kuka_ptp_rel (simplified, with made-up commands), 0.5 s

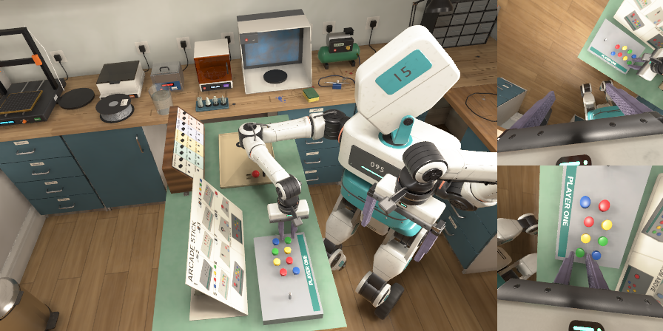R joints 90 39 -85 111 -88 94 20, 414 -142 900, 1 0 -100, 79 -62 0, 29. L joints 157 24 -128 77 -33 104 -140, 404 176 1224, 0 0 -100, 0 -100 0, 128. Torso joints 307. Base. Camera 924 288 1951, -45 -53 -72, -71 70 -7

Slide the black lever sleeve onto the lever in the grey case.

R: PTP_REL {A1 0.66, A2 19.11, A3 4.12, A4 14.50, A5 4.07, A6 3.02, A7 -21.70}
